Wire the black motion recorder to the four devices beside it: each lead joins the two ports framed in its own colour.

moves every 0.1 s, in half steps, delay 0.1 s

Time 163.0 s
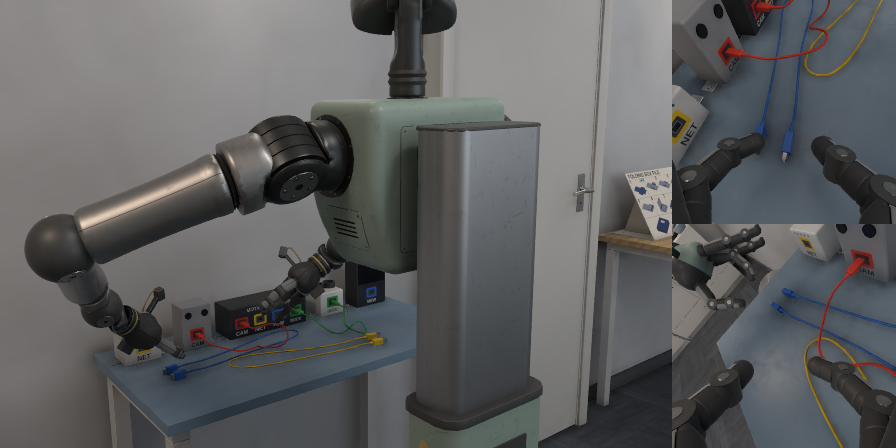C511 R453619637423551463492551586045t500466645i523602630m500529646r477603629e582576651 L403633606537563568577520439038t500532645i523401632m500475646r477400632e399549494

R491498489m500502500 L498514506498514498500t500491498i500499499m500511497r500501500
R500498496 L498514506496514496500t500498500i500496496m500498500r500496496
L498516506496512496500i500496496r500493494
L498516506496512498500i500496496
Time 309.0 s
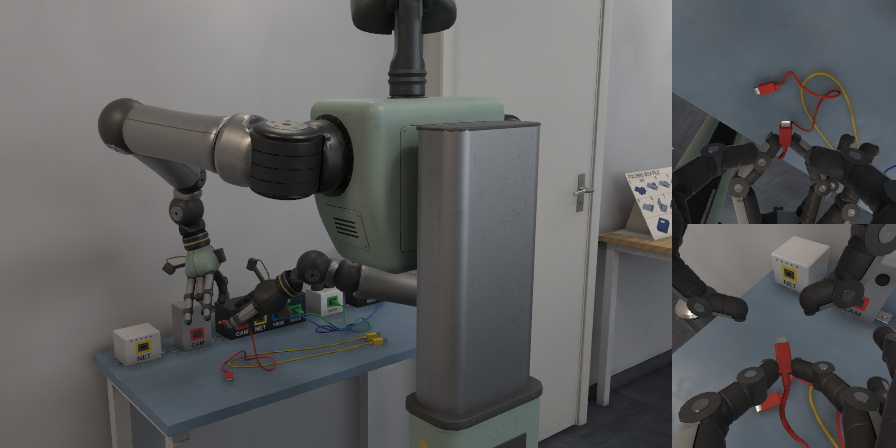C511 R437622622420558517522502597005t500488644i523577645m500511646r477578645e573604606 L428614622526596494522500598036t500528629i523398629m500474630r477397629e405508560

Re503480566 L502498500
R502500500500502500500e498482552 L496494494500496500500
R498500502500504500500 L483486483500486500500
R491500507500508500500 L470488466500474500500
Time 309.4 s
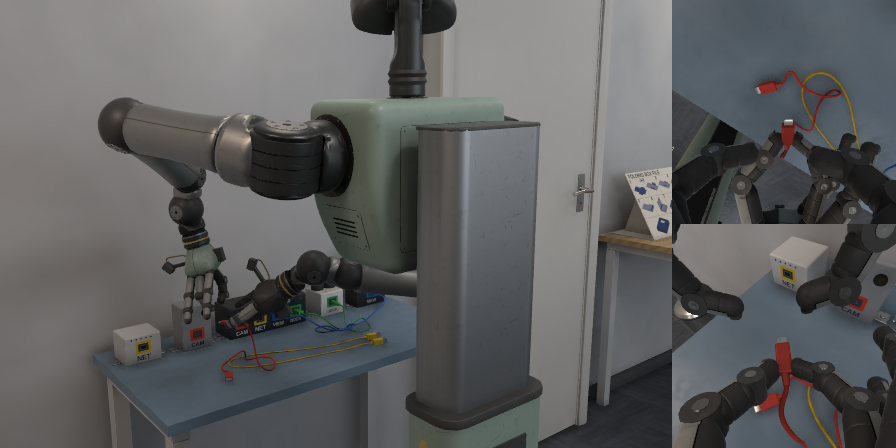C511 R437622622420558518524502597005t500488644i523577645m500511646r477578645e573601616 L427614621527596494520500598036t500528629i523398629m500474630r477397629e403507557

R485498515502514500500 L460498451500462500500
R476502522502522500500 L454506444500456500500
R468506530500530498500 L452508442500454500500
R465512535500534498500e432492503 L452508442500452502500
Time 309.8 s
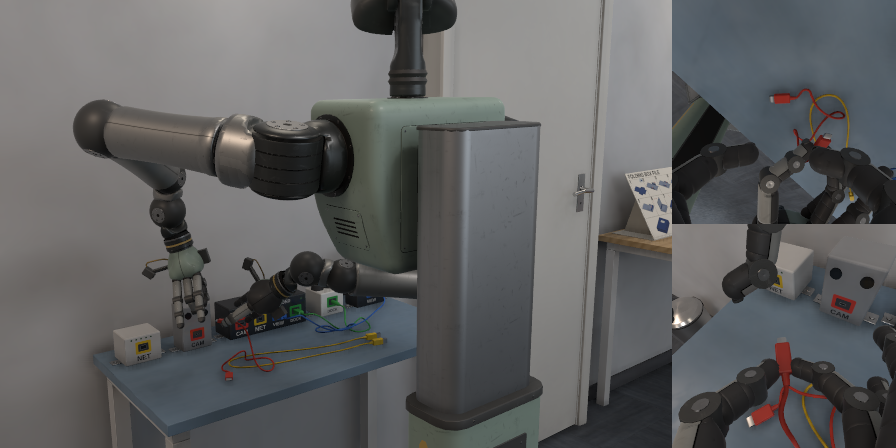C511 R433623627423558528536502593005t500488644i523577645m500511646r477578645e565601615 L418614611527596502491500600036t500528629i523398629m500474630r477397629e396510540

R467518540502538498500e425486506 L454508442500452502500
R469526542502540498500e418484498 L454508444500454500500
R471534538500540500500e415484486 L454508444500454500500
R473542536502540500500 L461506453500460502500
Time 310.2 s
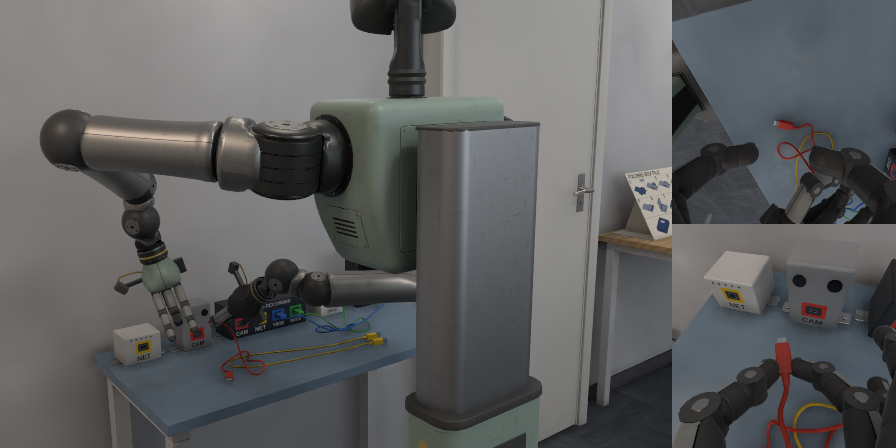C511 R425628636435558548560501580005t500488644i523577645m500511646r477578645e549598614 L407616599524596511456500590036t500528629i523398629m500474630r477397629e392513522

R475546534502538498500 L474502466500472502500
R477542534500532498500e422476472 L487500481500484500500
R479534533500522500500e439476483
R479524533500512500500e457480491
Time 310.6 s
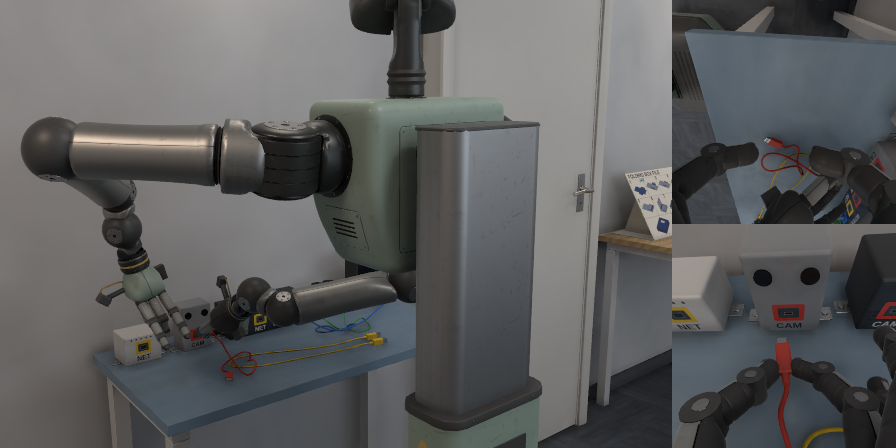C511 R420637644450558564579500562005t500488644i523577645m500511646r477578645e533593609 L402617592521596516440500580036t500528629i523398629m500474630r477397629e391514514

R482514529500504500500
R486506521
R493502514t500536476m500450455
R496500506
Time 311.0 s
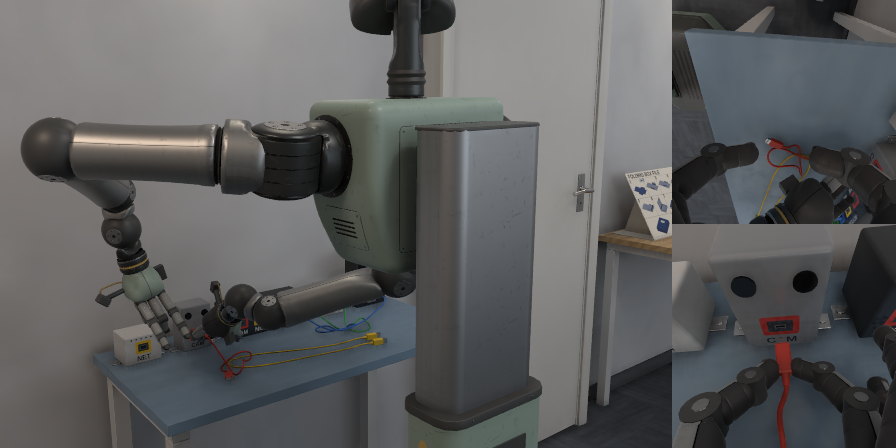C511 R416641650452559565581500559005t500488644i523577645m500511646r477578645e529591608 L402617593521597516441500580036t500528629i523398629m500474630r477397629e391514515

L502498498
hold
hold
hold
hold
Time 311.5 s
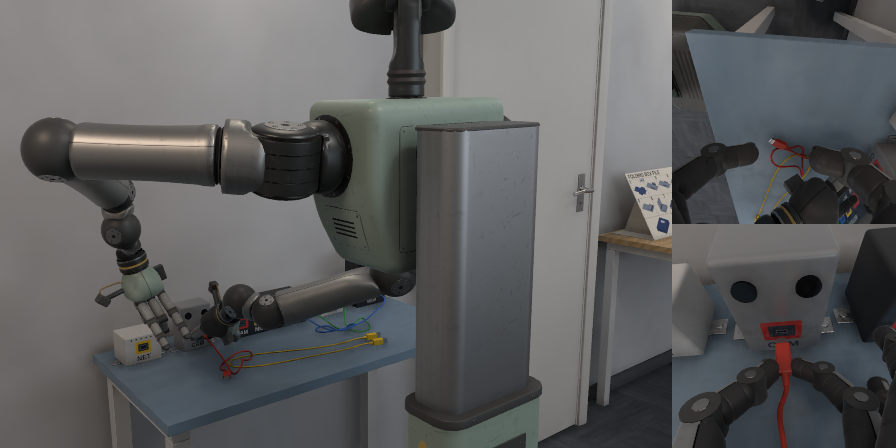C511 R415641650452559565580500559005t500488644i523577645m500511646r477578645e529591608 L402617593521597516441500580036t500528629i523398629m500474630r477397629e391514514

hold
Re499494512
Re500492522
Re498490524
R500500502500504498500
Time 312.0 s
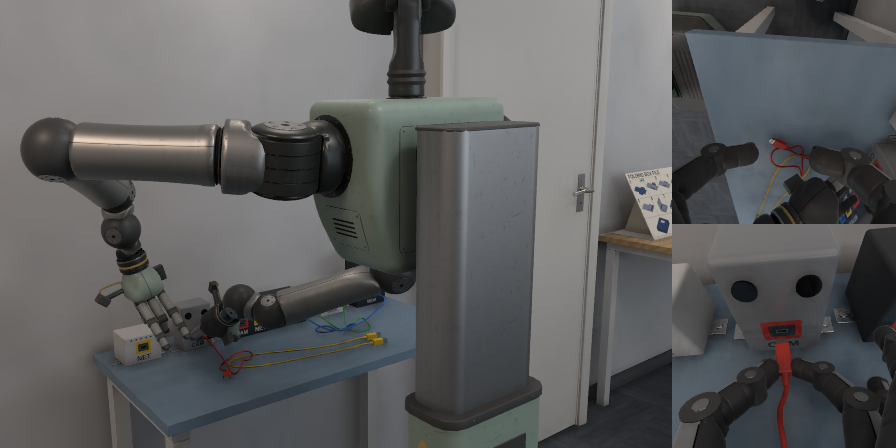C511 R415641650452558565580500559005t500488644i523577645m500511646r477578645e529590612 L402617593521597516441500580036t500528629i523398629m500474630r477397629e391514514

R496498506502508498500
R496498504502508498500
R496498506
R497498508
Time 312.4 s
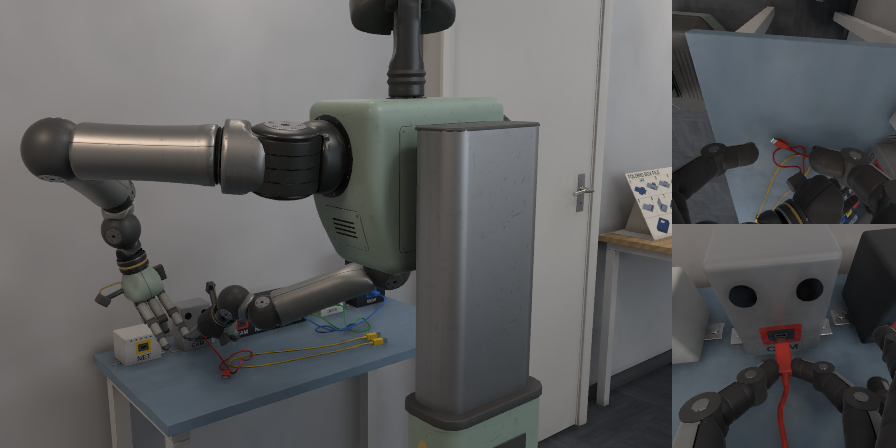C511 R414641651456558568583498556005t500488644i523577645m500511646r477578645e525588610 L402617592521596516441500580036t500528629i523398629m500474630r477397629e391514514

R499496508
R500496504
R502498502
hold
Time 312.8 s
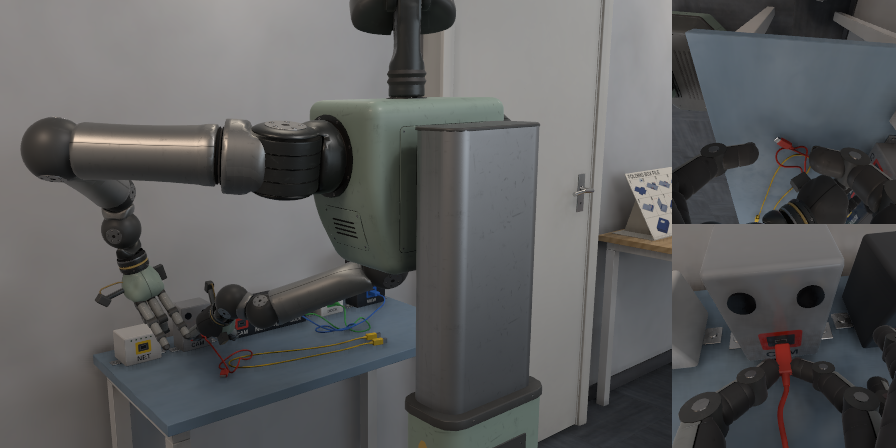C511 R413641652456558568583498556005t500488644i523577645m500511646r477578645e524587610 L402617592521597516441500580036t500528629i523398629m500474630r477397629e391514515

hold
hold
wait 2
R500498502
R498498506
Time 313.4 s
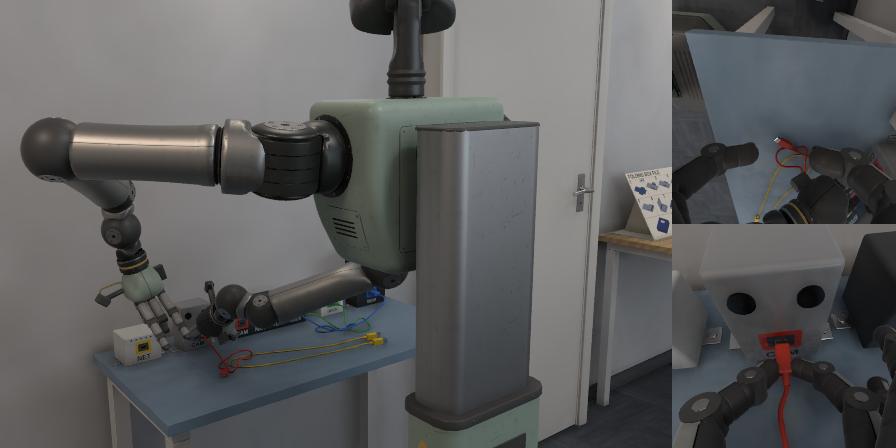C511 R413642652456559568583498556005t500488644i523577645m500511646r477578645e524587610 L402617592521597516441500580036t500528629i523398629m500474630r477397629e391514515

R497496508t500535477m500450454
R497496510
R497496510
R497496510
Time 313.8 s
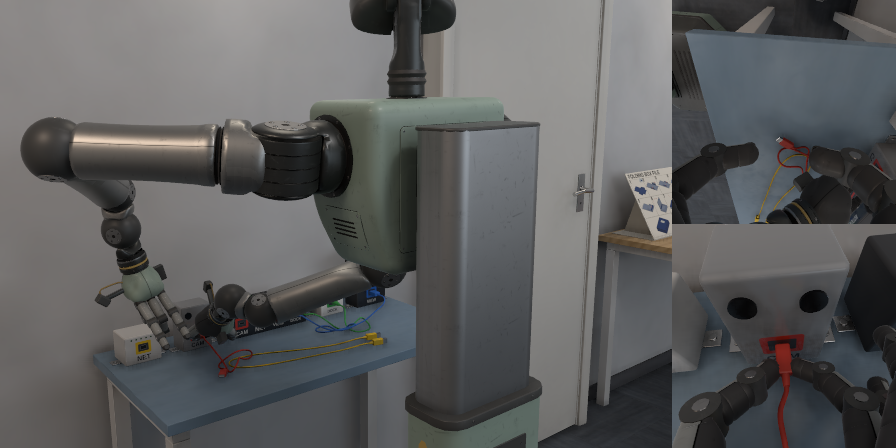C511 R413642653456559568583498556005t500488644i523577645m500511646r477578645e523587610 L402617592521597516441500580036t500528629i523398629m500474630r477397629e391514515

R495496510
R495496512
hold
hold
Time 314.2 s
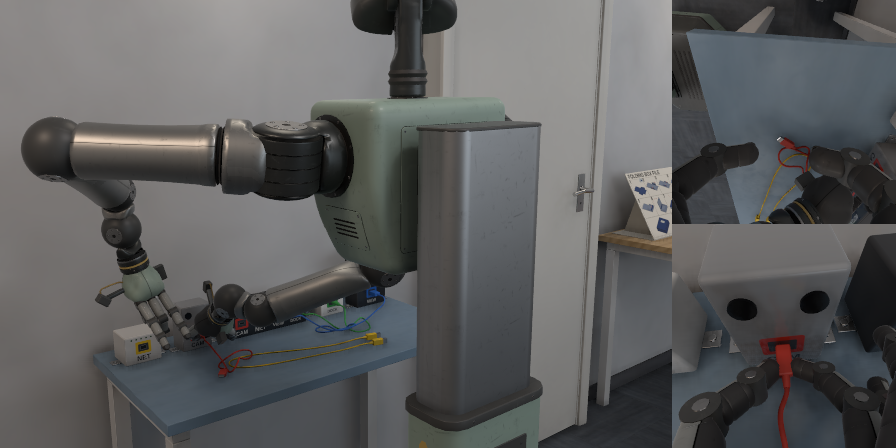C511 R412642653456559568583498556005t500489644i523577645m500512646r477578645e523586609 L402617592521597516441500580036t500528629i523398629m500474630r477397629e391514515

R499496508
R502494504
R504494500
R506496498
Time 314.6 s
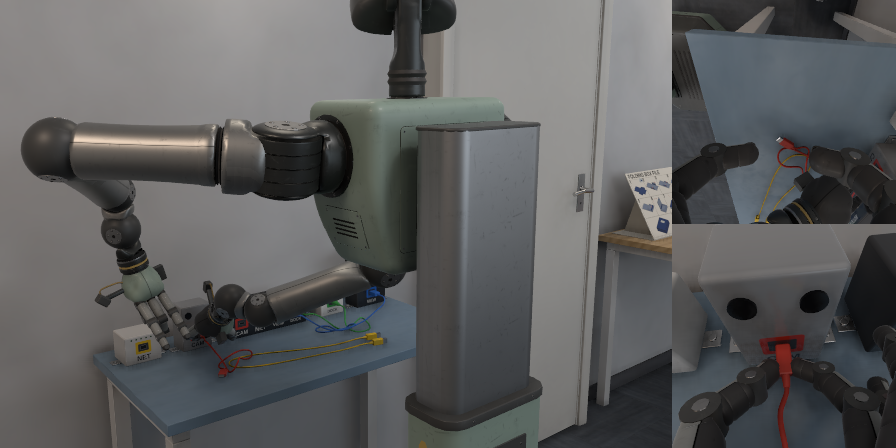C511 R413642653456559568583498556005t500489644i523577645m500511646r477578645e523587610 L402617593521596515441500580036t500528629i523398629m500474630r477397629e391514515

R506496496
R506496496
R506496496
hold
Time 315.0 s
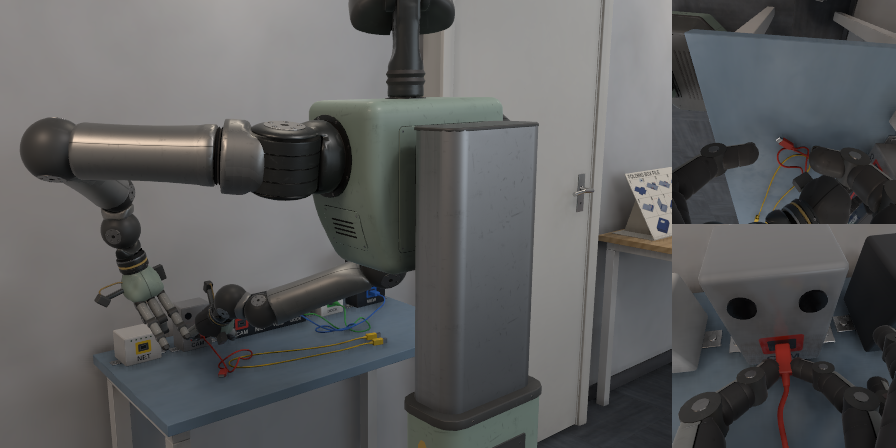C511 R413641653456558568583498556005t500488644i523577645m500511646r477578645e523587610 L402617593521596516441500580036t500528629i523398629m500474630r477397629e391514514

hold
Rt500519491m500469481 Lt500497500m500503500
Rt500501500m500499500 Lt500499500r500501501
Rt500499500m500500501 Lt500496499i500503503m500507498r500504503
Rm500500499 Lt500498500i500499500m500502500r500500501
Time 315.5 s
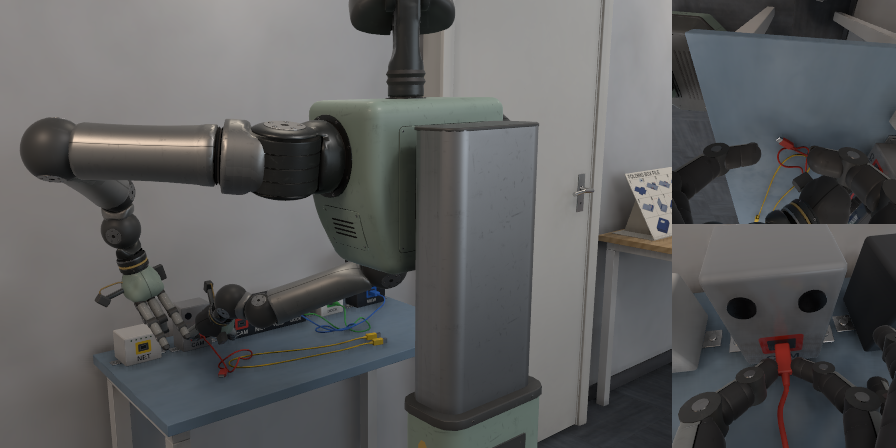C511 R413641653456558568583498556009t500486645i523577645m500513647r477578645e524587610 L402617593521597516441500580031t500526629i523398630m500477630r477398630e391514514

Rt500500499m500500499 Lt500498499i500500501m500503499
Rt500500499i500502499m500500499r500502499 Lt500495498i500503503m500508497r500503503
Rt500496499i500505498m500504499r500505498 Lt500499501i500500499m500499501r500499499
Rt500490500i500515493m500509500r500513493 Lt500498500i500500499m500503500r500501500
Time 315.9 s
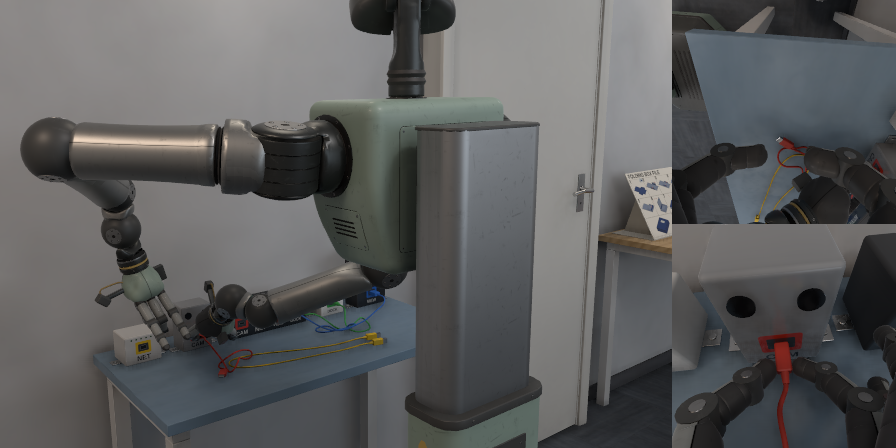C511 R413641653456558568583498556012t500484644i523579644m500515646r477580644e524587610 L402617593521596516441500580022t500522628i523400631m500483628r477400631e391514514

Rt500486500i500515492m500512500r500514492 Lt500501501i500497498m500495502r500497498
Rt500486501i500513491m500512501r500513491 Lm500497501
Ri500510493r500512491
Rt500495500i500510493m500505500r500509493
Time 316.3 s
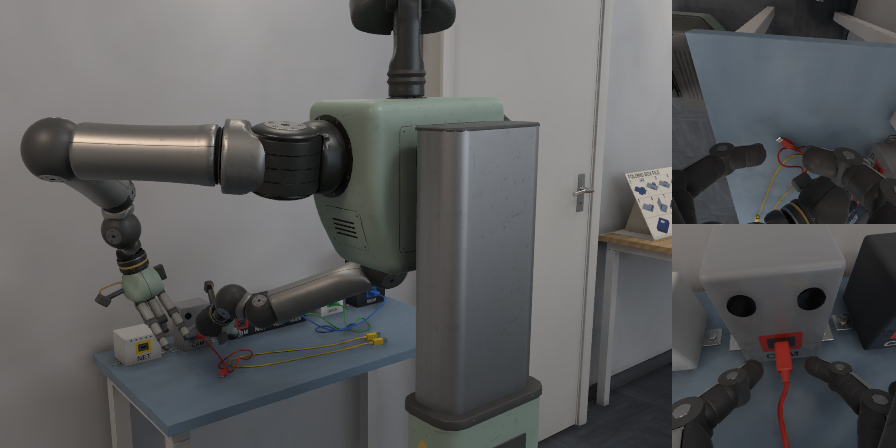C511 R413641653456558568583498556038t500471645i523595635m500527647r477595635e524587610 L402617593521597516441500580027t500523629i523397629m500479630r477397629e391514514

Rt500498500
Ri500503497r500504497
hold
Ri500503498
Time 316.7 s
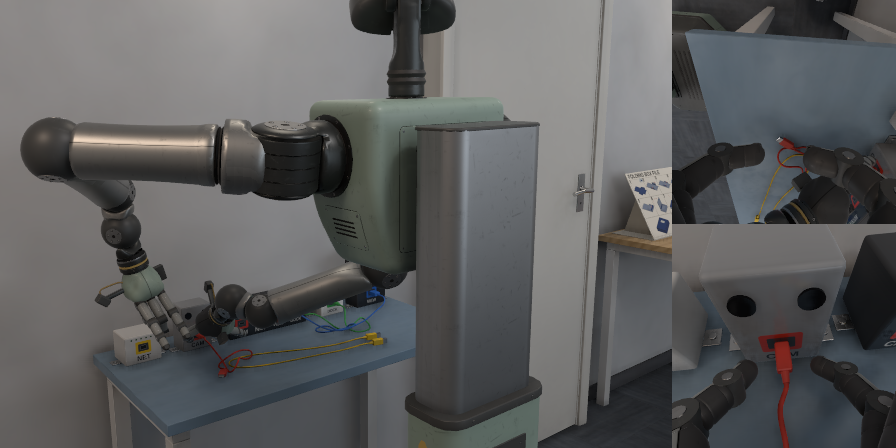C511 R413641653456558568583498556043t500469645i523600632m500529646r477602629e524587610 L402617593521597516441500580027t500523629i523397629m500478630r477397629e391514514

R504494496i500503498
R509488491i500503497
R517474481e515504515 L504498500500498500500
R526460470500498500500i500501499 L508500503500496500500
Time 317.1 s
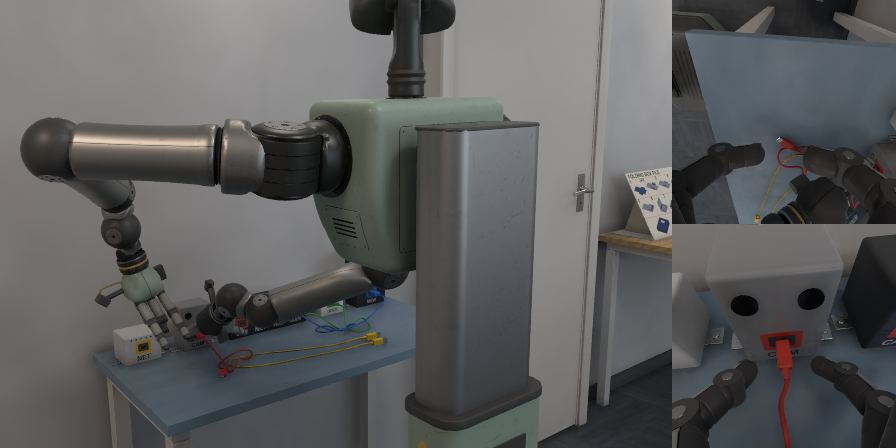C511 R414639651456558568583498556043t500469645i523601631m500530646r477602629e526588611 L402617593521596516440500580027t500523629i523397629m500478630r477397629e391514514

R543452465500492500500i500503497 L517510511500488500500
R561454464500482500500 L532522523500474500500
R578462472498472500500e602524558 L546534532498462500500e500518530
R588468479498466500500e626522556 L553540538498454498500e501522538
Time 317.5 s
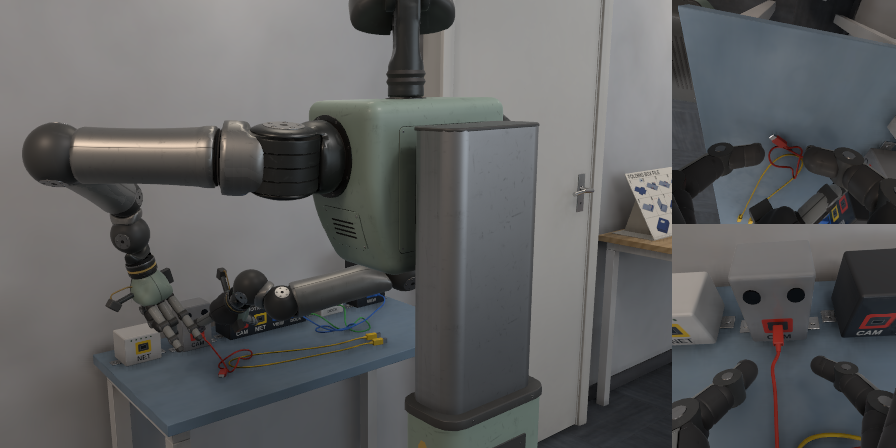C511 R426630643447559561575498566043t500469645i523600631m500530646r477602629e541592621 L407622597518597518427501568027t500523629i523397629m500478630r477397629e391517518

R592472483500462502500e639520543 L555542540500452498500
R590472483500460502500e644516527 L555542538500452498500
R590470483500460502500e645506513 L553542538500452498500
R590470483500462502500e640494507 L553542538500452498500
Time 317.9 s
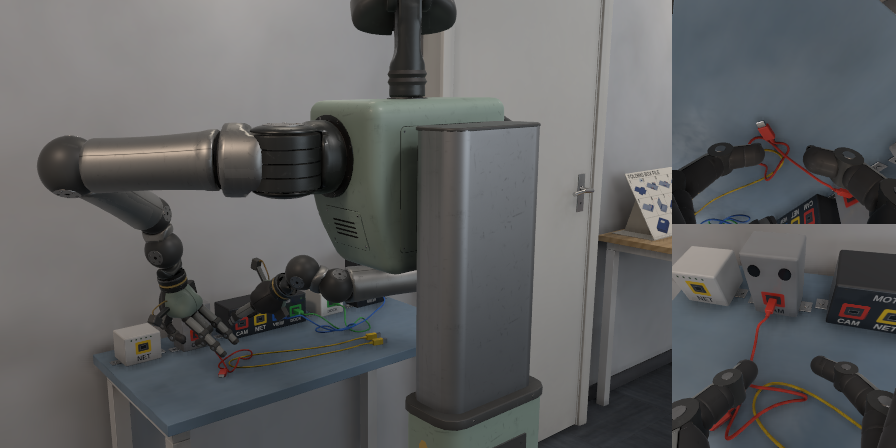C511 R445624639432559544553499585043t500469645i523600631m500530646r477602629e572595628 L419632606512597523407503538027t500523629i523397629m500478630r477397629e392524528

R590472483500462502500e632480510 L553542538500452498500
R589474485500460502500e621464521 L553542540500452500500
R575480486498466500500 L544542533500462500500
R555486488498476498500 L531544520500474498500
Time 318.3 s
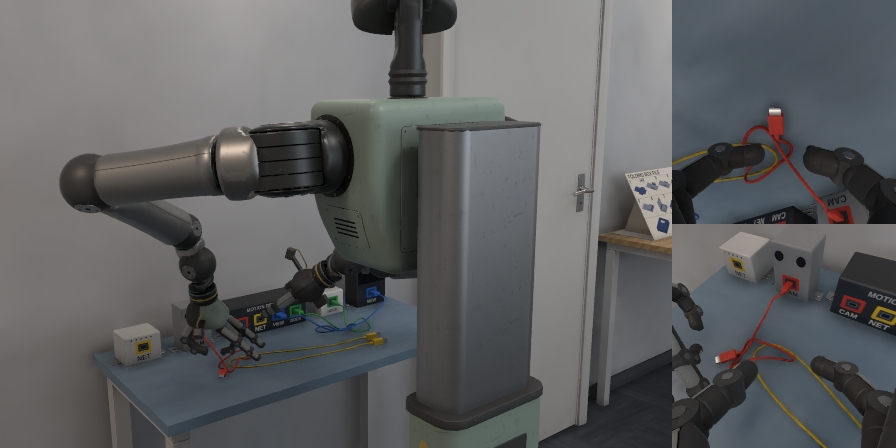C511 R463618635422558524529499596043t500469645i523600631m500530646r477602629e597588632 L429641614504597526400503505027t500523629i523397629m500478630r477397629e396533540

R531492492498486500500 L513538509500486498500
L504530500
R502500498 L500518498
L500506498
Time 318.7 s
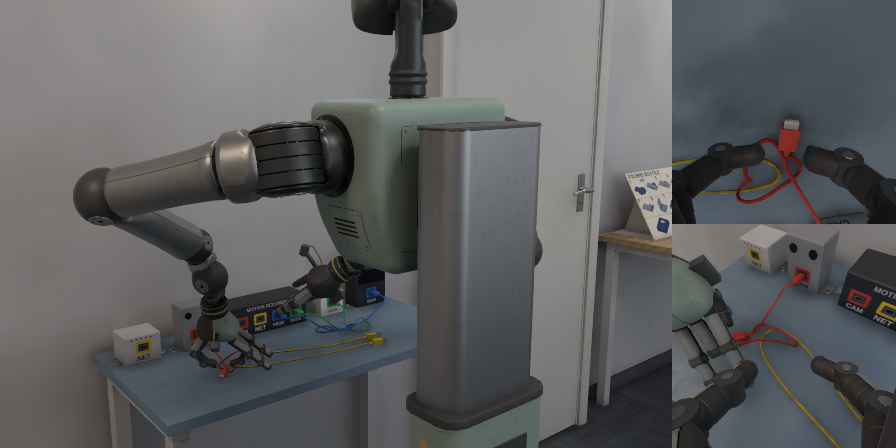C511 R467617634421559518523500597043t500469645i523600631m500530646r477602629e602585634 L431648616503597526400504499027t500523629i523397629m500478630r477397629e398538542

hold
hold
L500508498
L498516498500502502500
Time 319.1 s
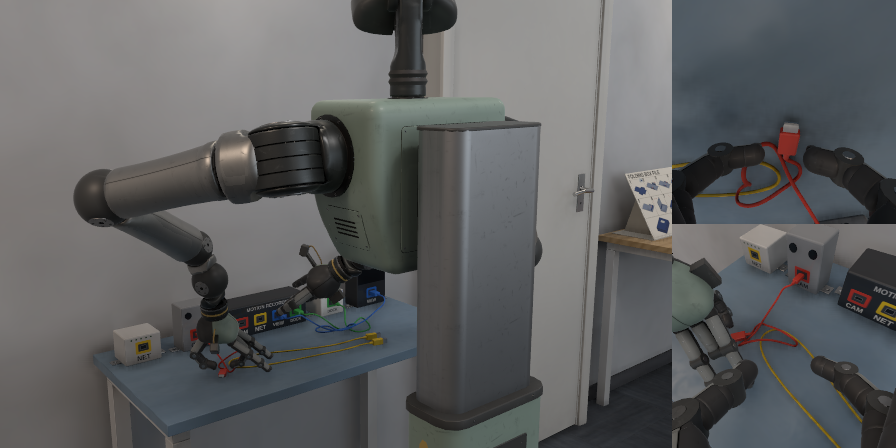C511 R467617634421559519523500597043t500469645i523600631m500530646r477602629e602585634 L431649616503597526400504499027t500523629i523397629m500478630r477397629e398538542

L498520498500504502500
L500518498
L500514498
L500506500
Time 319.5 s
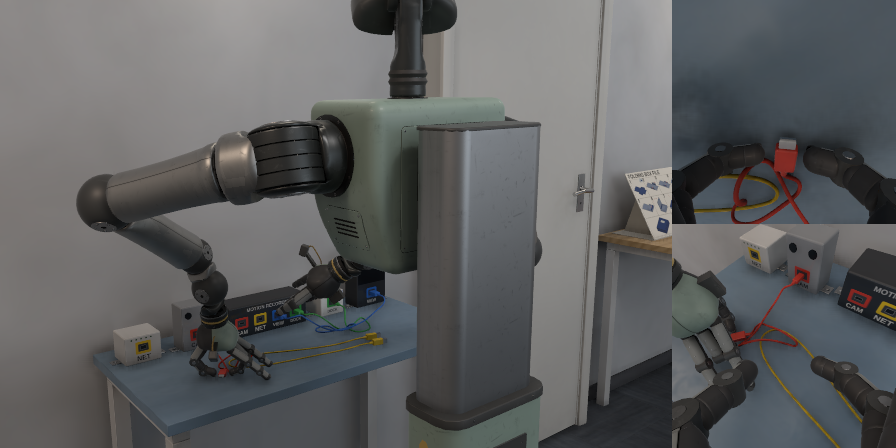C511 R467617634421559519523500597043t500469645i523600631m500530646r477602629e602585634 L430653616503597525400503501027t500523628i523397629m500478630r477397629e399540543

hold
L502502498t500501501
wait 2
Lt500497501m500503500
Lt500496501m500505500
hold
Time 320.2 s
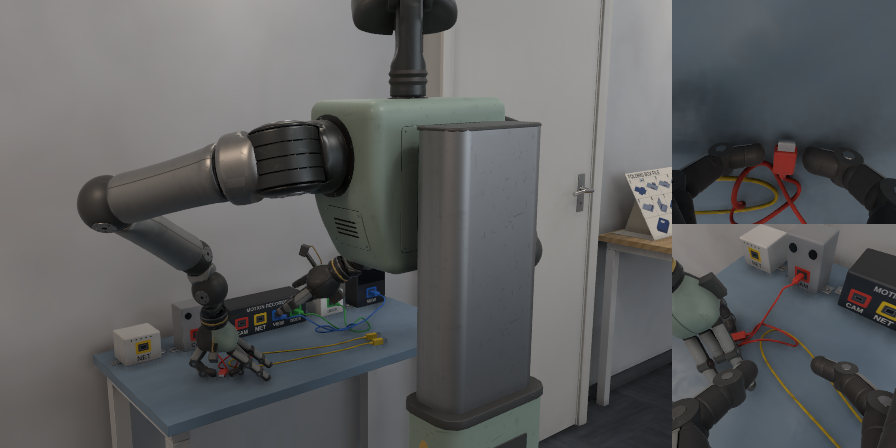C511 R467617634421559519523500597043t500469645i523600631m500530646r477602629e602585634 L430653616503597526400503501023t500521628i523397629m500480630r477397629e399540543

Lt500497501m500505500
Lt500497501m500505500
Lm500505500
L502502498t500497500m500505500
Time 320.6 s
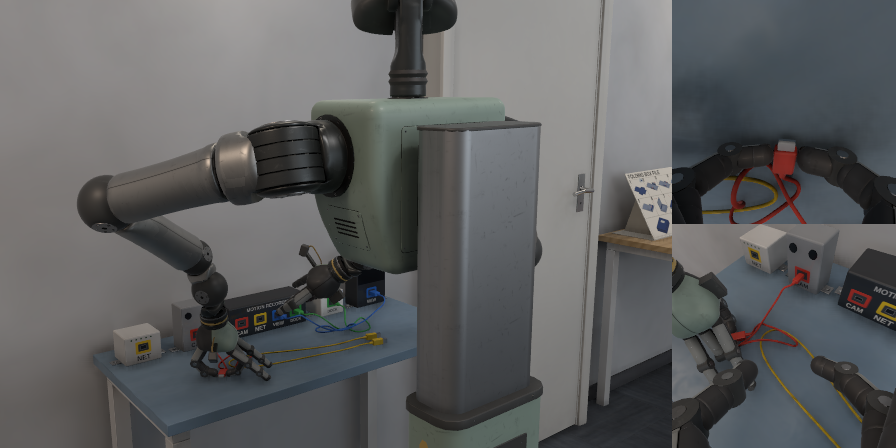C511 R467617634421559519523500597043t500469645i523600631m500530646r477602629e602585634 L430653616503597526400503501014t500518628i523397629m500486631r477397629e399540543

Lt500501500i500501501m500502499
Lt500497498i500505504m500507495r500504504
Lt500494496i500506505m500512492r500506505
Lt500492496i500506505m500513492r500506505
Lt500491497i500506505m500513494r500506505
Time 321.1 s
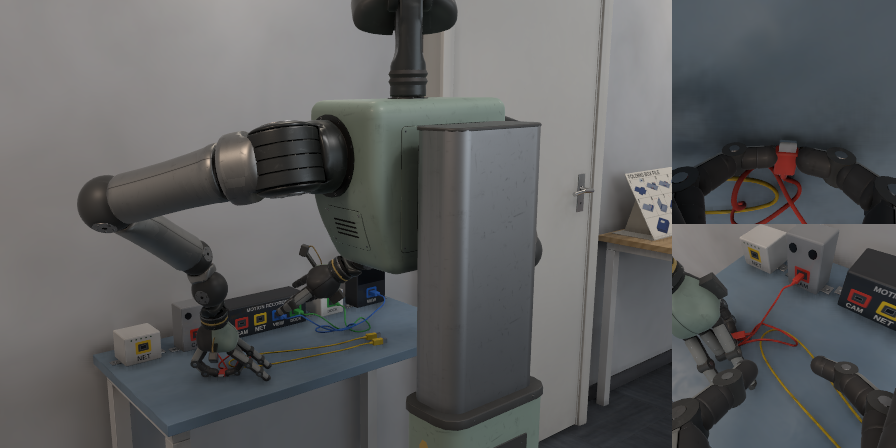C511 R467617634421559519523500597043t500469645i523600631m500530646r477602629e602585634 L430654616504597525400503501012t500517627i523398630m500488629r477402633e399541543

Lr500506505
Li500506505r500506505
Li500506505m500514492r500506504
hold
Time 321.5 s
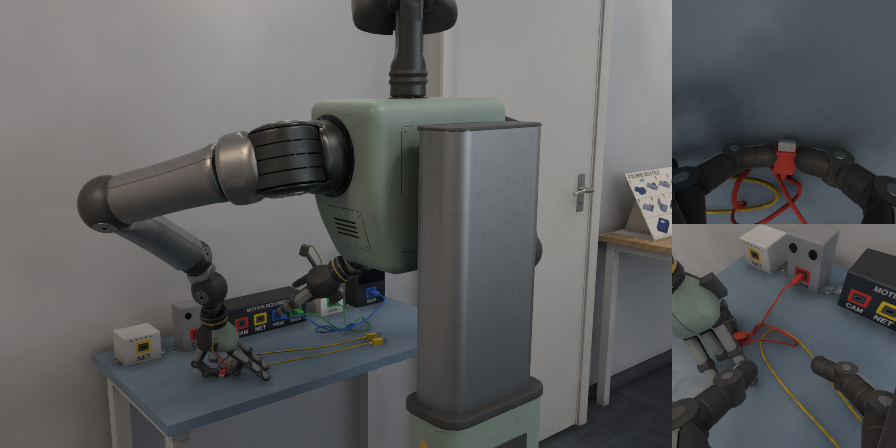C511 R467617634421559519523500597043t500469645i523600631m500530646r477602629e602585634 L430653616504597526400504501011t500517628i523399630m500488630r477410639e399540543

Lt500492496i500506505r500503502
Lr500504503
L500496498
L500488498r500502501
L500472498500502502500i500506505r500499499
L502454498500506502500t500494497i500506505m500512494e492470497
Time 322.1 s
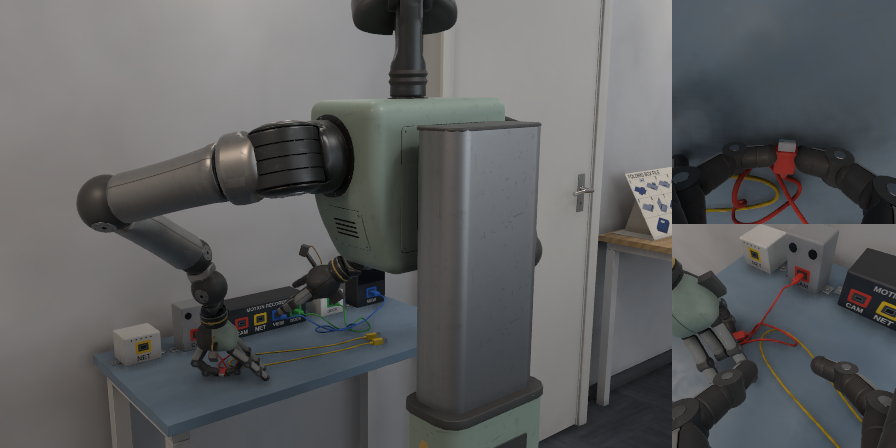C511 R467617634421559519523500597043t500469645i523600631m500530646r477602629e602585634 L430652616504597525400503501011t500517628i523403634m500488630r477415642e398539543

R500498496 L506446504498520502500t500496498i500507505m500508496e495460510
R496500496 L513452513496544506500t500497499i500507505m500506497e502460526
R490504493 L518460521493568508500m500507497e512462547
R483504491 L522472526492582505500i500505503e520464558
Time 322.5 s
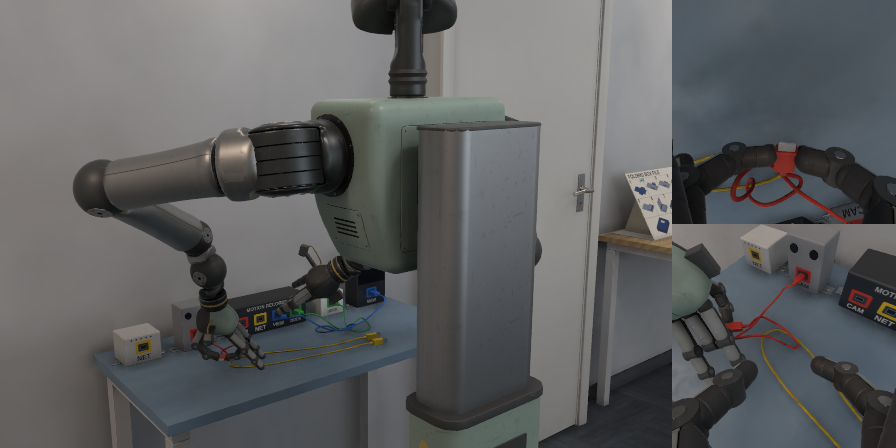C511 R466617634421559519523500597043t500469645i523600631m500530646r477602629e601586633 L432642618507597522403501525012t500517628i523410639m500487630r477416643e398530547

R479504490 L524478528492588503500t500495498i500503502m500508496r500495497e527466566
R479506488 L526480526494592502500t500494497m500510495
R479506488 L526478526498594500500t500493497i500502501m500511494
R479504488 L524478526500592496500t500492496i500501500m500513493
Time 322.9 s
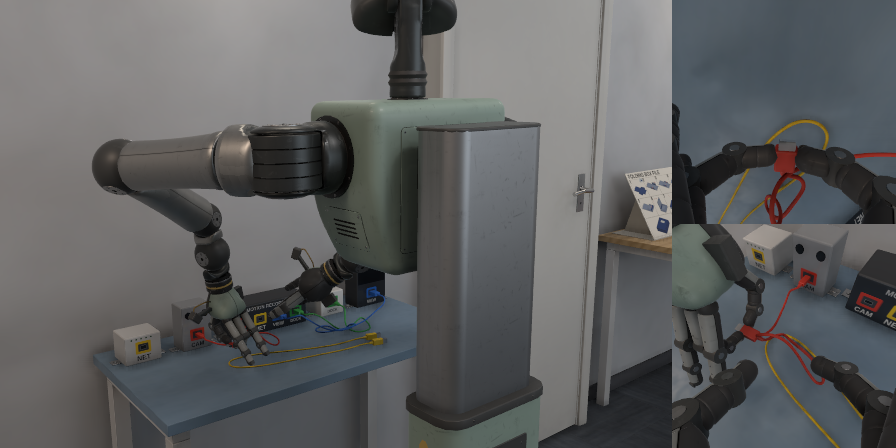C511 R461619632421559518523500597043t500469645i523600631m500530646r477602629e596589632 L437637624516598509439502579012t500517628i523413642m500488630r477413641e404524560

R481508491 L524480526502592494500t500492495m500514492
R482514495 L524482526503590490500i500502501e545474562
R486514499 L520484522503576490500t500491496i500504502m500515492
R490512499 L515486517505556492500
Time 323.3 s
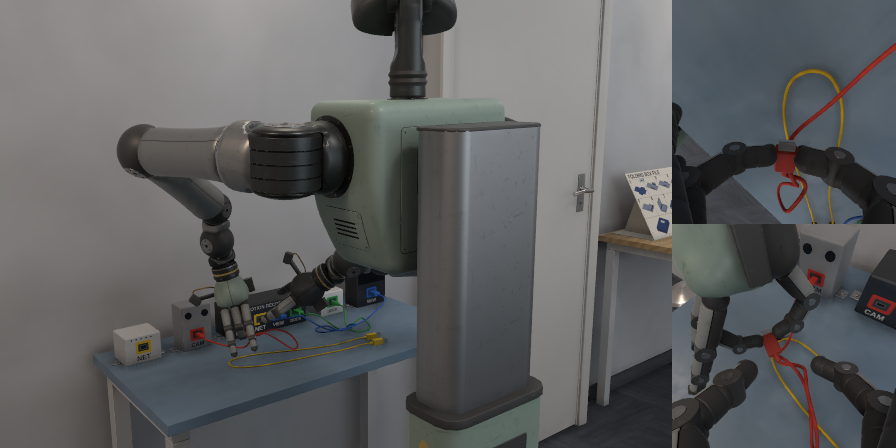C511 R457621631421559519523500597043t500469645i523600631m500530646r477602629e592591630 L442633629524597497502502600011t500517628i523416642m500488630r477411640e413518572

R494508498 L510492507502532494500
L504494500502512498500t500492496i500503501m500513493
Lt500495498m500509496
Lt500496498i500503501m500507496
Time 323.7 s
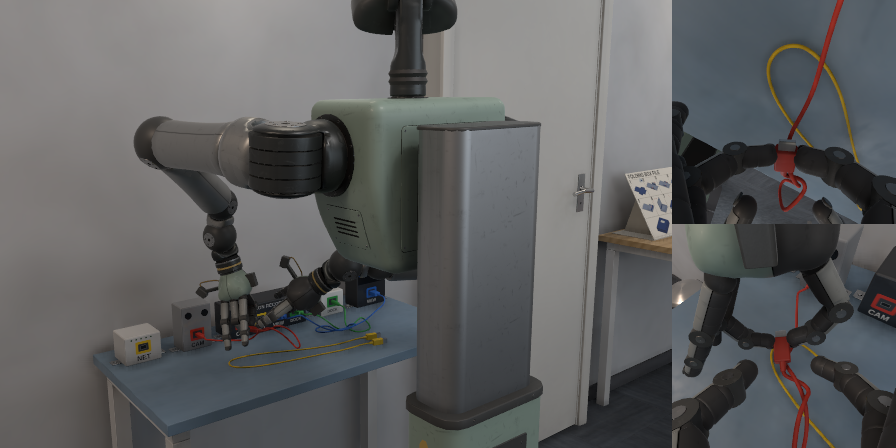C511 R456623631421559519523500597043t500469645i523600631m500530646r477602629e591592630 L444632631526596494523500597011t500517628i523420644m500488631r477411640e415517574

L500498498500500500500i500502501
hold
Ri500502498 Lm500508496
R494508498502500504500t500504500m500496500
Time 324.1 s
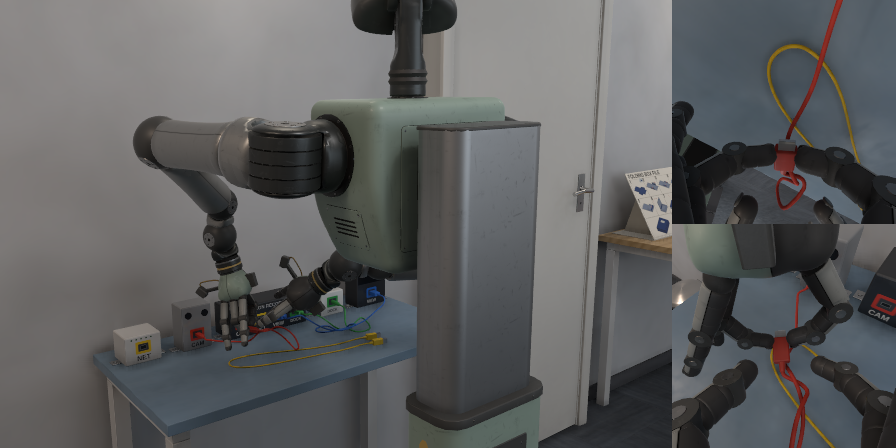C511 R456623631421559519523500597043t500469645i523600631m500530646r477602629e591592630 L444632631526596494523500597012t500517629i523422645m500487631r477411640e415517574

R488520497505498512500t500505500m500495500
R484528499507498515500
R484526501507500513500t500505500m500495500
R486520501t500505500m500495500
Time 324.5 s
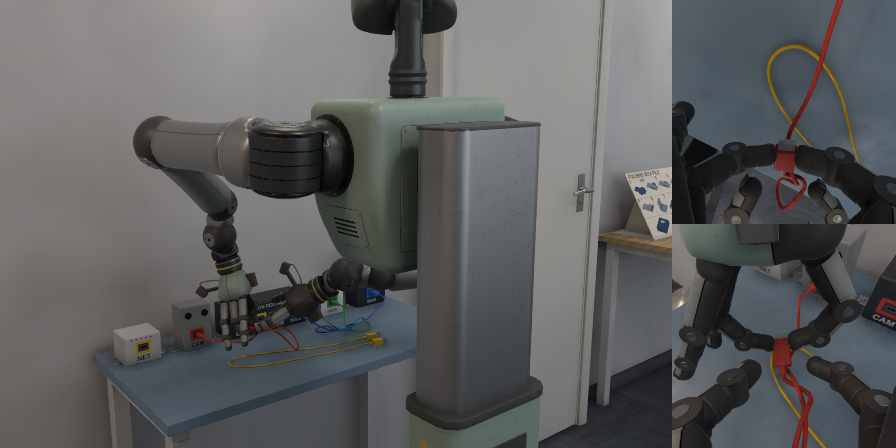C511 R453627631417552520522498598034t500473645i523600632m500525646r477602629e591594627 L444632631526596494523500597012t500517629i523422645m500487631r477411640e415517574

R488512501t500505500e488502501
R494504500500500502500t500505500m500496500e490500505
R498502498t500505500m500496500
Rt500504500m500496500
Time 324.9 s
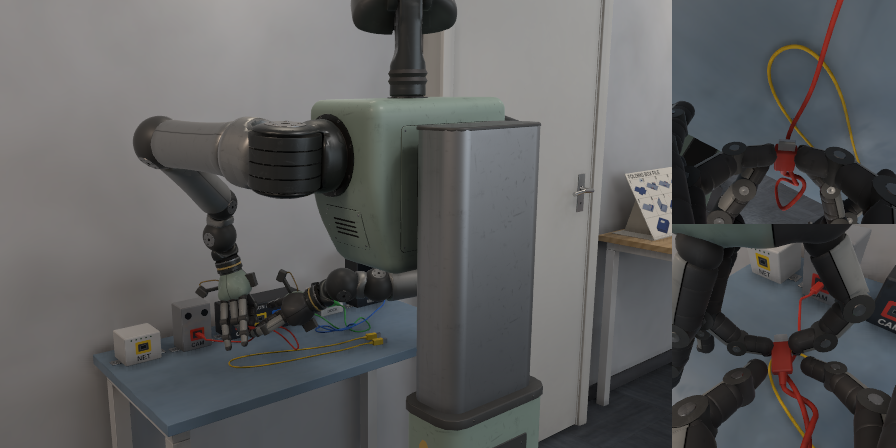C511 R450630632416550520522498597024t500479645i523600632m500520646r477602629e590594627 L444632631526596494523500597012t500517629i523422645m500487631r477411640e415517574

Rt500504500m500496500 L502498498
Rt500504500m500496500
Rt500504500m500496500
Rt500499500m500496500
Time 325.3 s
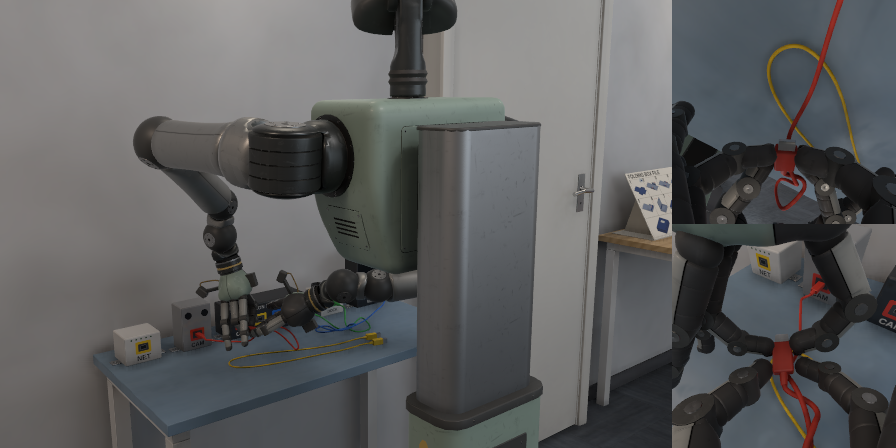C511 R450630632415549520522498597015t500483645i523600632m500516646r477602629e590594627 L444632631526596494522500597012t500517629i523422645m500487631r477411640e415517574

Rt500502499m500496499
Rt500518492i500501499m500473487r500496503
Rt500532481i500498502m500457469r500494505
Rt500538474i500495504m500451457r500494505
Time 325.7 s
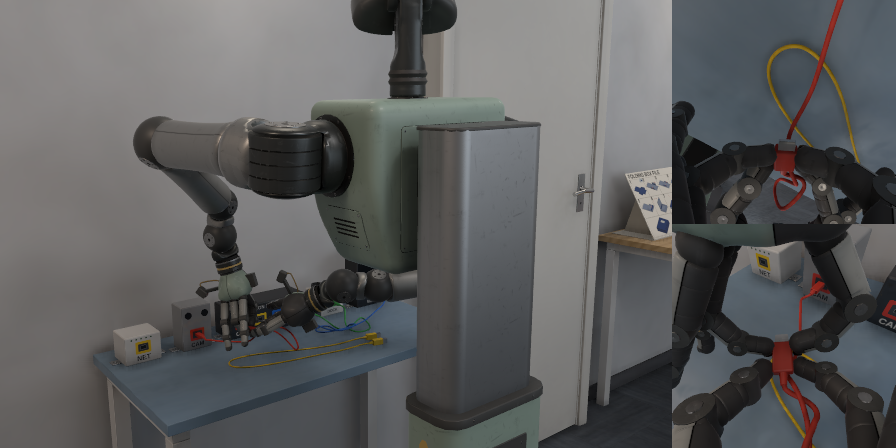C511 R450630632416550520522498597011t500484644i523599632m500513646r477600631e590594627 L444632631526596494523500597012t500517629i523422645m500487631r477411640e415517574

Rt500537476i500494505m500451458r500494505
Ri500494505r500494505
R500498498i500494504m500450458r500493505
Rr500493504
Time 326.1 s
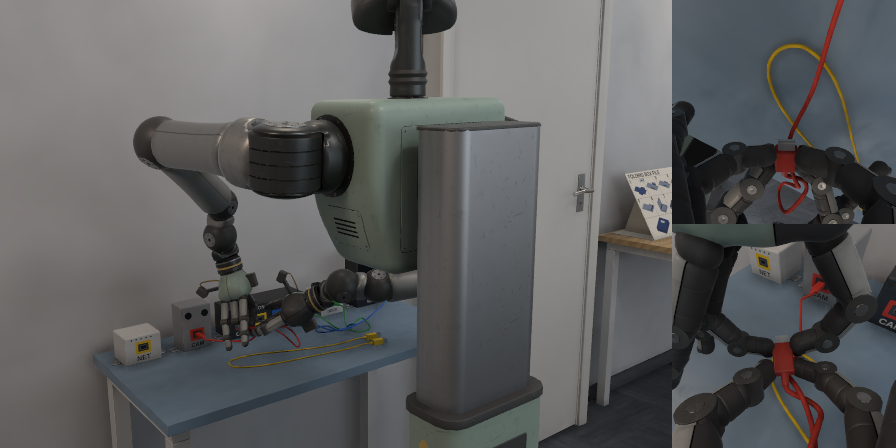C511 R450630632416550520522498597009t500486643i523593638m500513646r477594637e589594627 L444632631526596494522500597012t500517629i523422645m500487631r477411640e415517574

Rr500494504
Rr500493504
Rr500493504
Rm500450457r500495502 Lt500497499m500505498
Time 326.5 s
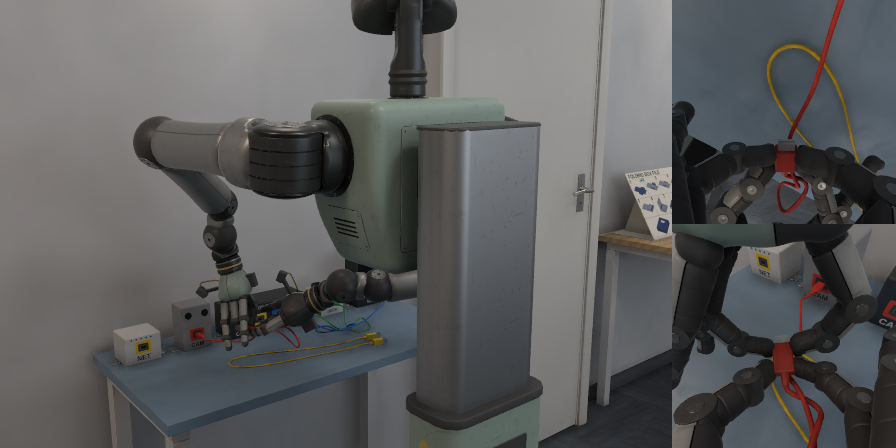C511 R450630632416550520522498597009t500486643i523585643m500513646r477585642e589594627 L444632631526596494522500597012t500517629i523422645m500487631r477411640e415517574

Rr500496502 Lt500499500m500501500
Lt500501500m500499500
Rr500496502
Lt500501499m500499499
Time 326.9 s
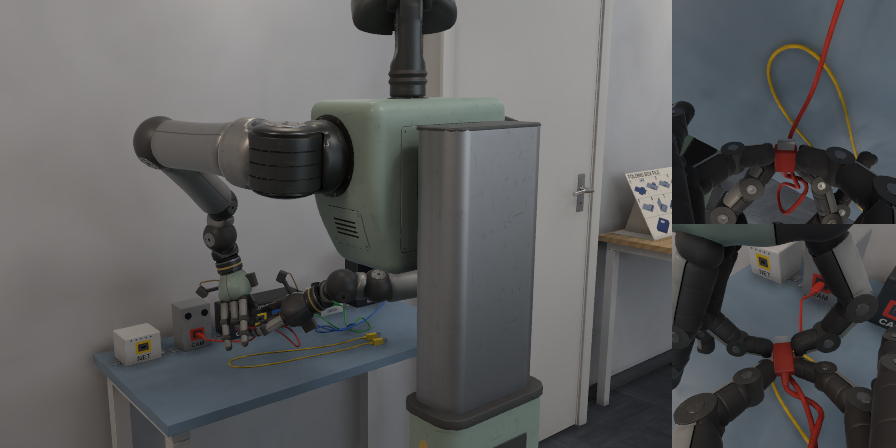C511 R450630632416550520522498597009t500486643i523585643m500513646r477580644e589594627 L444632631526596494522500597015t500518629i523422645m500486631r477411640e415517574

Lt500501500
Lt500504500m500496500
Lt500509501i500490495m500491500r500494496
Lt500511500i500485491m500489500
